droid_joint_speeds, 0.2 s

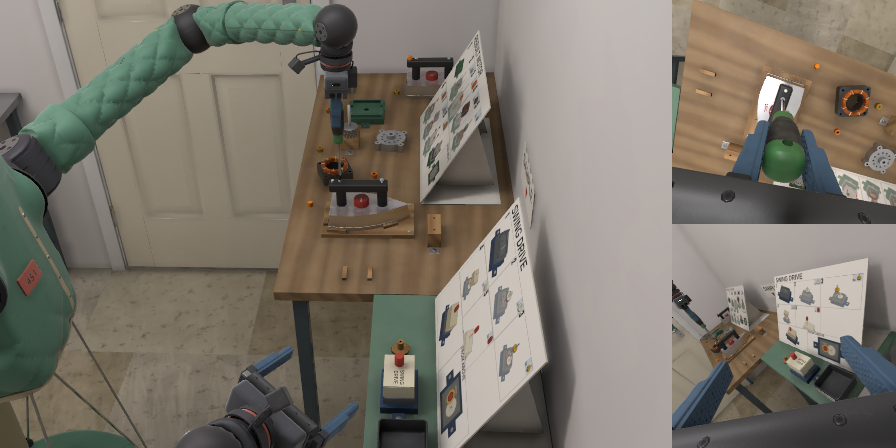R joints 29 56 13 110 -74 70 -8, 710 -487 317, 61 76 -22, 71 -65 -27, 110. L joints 111 51 -90 98 -73 106 -132, 758 305 285, -5 1 -100, 1 100 1, 31. Torso joints 504. Base. Camera 756 -1247 1151, -1 80 -60, 100 -3 -5

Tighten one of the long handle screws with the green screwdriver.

[0.00, 0.00, 0.00, 0.00, 0.00, 0.00, 0.00, 0.00, 0.05, 0.01, -0.06, 0.00, 0.04, -0.08, 1.73, 0.80, 0.000, 0.000, 0.000, 0.00]
